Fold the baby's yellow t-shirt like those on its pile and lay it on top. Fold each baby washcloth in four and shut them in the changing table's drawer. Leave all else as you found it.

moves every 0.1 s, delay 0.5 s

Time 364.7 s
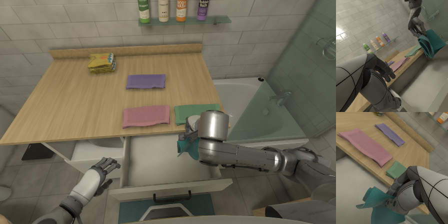C552 R526645327502599487485513598004t517541634i525561635m507562636r489556632e609625289 L447653295522585549468553422048t513482634i525417635m506417635r488417631e362600201 E495552

R502514493t501514495 L473494536491494503500t500501500i500499500m500499500r500499500e487471541
R502513493499501500500t501514495 L474493535491494503500e490471539
R502513494499501500500t501514495 L475494534492494503500t500501500i500499500m500499500r500499500e492473535
R502512495499501500500t501514495 L477494533492495502500
R501513494498501500500t501514495 L478495533492495502500t500501500i500499500r500499500
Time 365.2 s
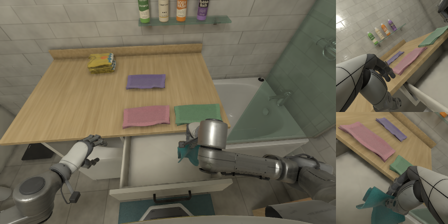C552 R526651322502599485487515598004t517541634i525561635m507562636r489556632e610627284 L431649315514590541474543413050t513482634i525416635m506416635r488416631e353590219 E495552

R501513495t501514495 L479496533492495502500
R501512495499501500500t501514495 L480497532493495502500t500501500i500499500m500499500r500499500
R502511496t501514495 L482497530493496502500
R502511496499501500500t501514495 L483498528493496502500t500501500i500499500
R502511497499501500500t501514495 L484498527494496502500
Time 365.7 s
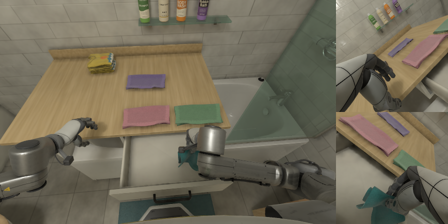C552 R527657319502598483489518598004t517541634i525561635m507562636r489556632e611629280 L417646332507596527482528406053t513483634i525415635m506414635r488414631e348577237 E495552

R501510497499501500500t501514495 L486499524495496502500
Rt501514495 L492499514
R501503498t501514495 L498499505499499501500
Rt501514495
Rt501514495
